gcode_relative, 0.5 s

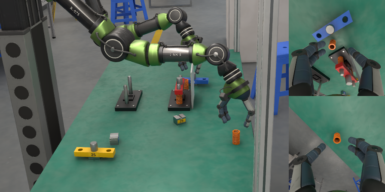R 747 -324 89, 0 0 -100, -86 50 0, 57, tips 0 -38 145, 12 37 146, -12 37 146. L 557 154 97, -1 -2 -100, 79 -61 0, 57, tips 0 38 145, 12 -37 147, -12 -37 147. Base. Camera 717 -1691 794, -18 90 -40, 98 17 -7

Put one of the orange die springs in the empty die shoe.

T1 G91 G1 X0.0 Y0.0 Z0.0 A0.0 B0.0 C0.0 S57.4
T2 G91 G1 X-11.3 Y-6.3 Z-3.8 A0.5 B-0.4 C3.6 S57.6
